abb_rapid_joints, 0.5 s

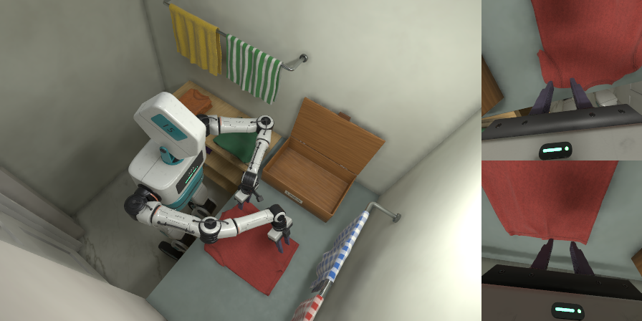R joints 92 -7 -108 45 -100 73 -111, 656 -6 895, 38 -16 -91, 23 97 -7, 43. L joints 89 35 -94 116 89 -83 68, 381 93 896, -1 -7 -100, -22 -97 7, 43. Torso joints 354. Base. Camera 580 -451 2303, -21 47 -86, 88 47 5
T_ROB_R: MoveAbsJ [92.1,-7.4,-107.5,45.0,-100.0,73.1,-110.8], vmax, fine, tool0;
T_ROB_R: g_MoveTo 43.4;
T_ROB_L: MoveAbsJ [89.1,34.9,-93.6,115.6,88.7,-83.0,67.8], vmax, fine, tool0;
T_ROB_L: g_MoveTo 43.4;
Set_torso [354.5];
Set_base [0.0,0.0,0.0];

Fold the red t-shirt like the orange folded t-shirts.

T_ROB_R: MoveAbsJ [92.2,-7.1,-107.6,45.6,-100.1,73.1,-110.6], vmax, fine, tool0;
T_ROB_L: MoveAbsJ [89.1,34.9,-93.6,115.7,88.9,-83.0,67.8], vmax, fine, tool0;
Set_base [28.3,1.9,5.2];
